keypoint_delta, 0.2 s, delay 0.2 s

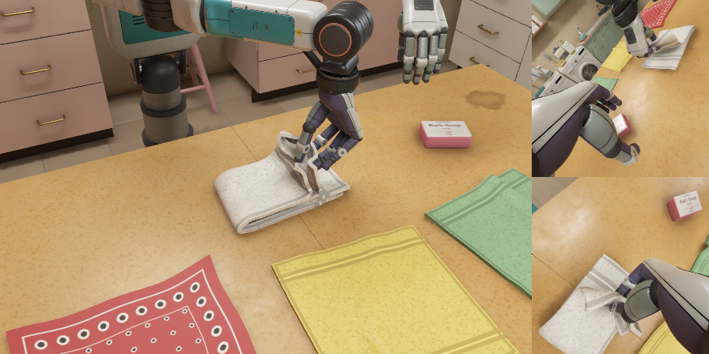R 66 509 695, -56 77 -30, 68 63 37, 2, tips 14 34 124, 22 50 120, 3 53 125, -13 48 120, -28 50 106. L 261 440 889, 0 100 0, 3 0 100, 75, tips 15 -3 122, 21 -92 122, 4 -93 123, -13 -93 119, -28 -93 103. Camera 568, 0 62 78, 100 1 0

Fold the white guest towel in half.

R501499500491492495514512507t501491498i500516503m501514499r499523500l500519502 L501500500499499495500499504t500500500m500501500r500501500l500500500
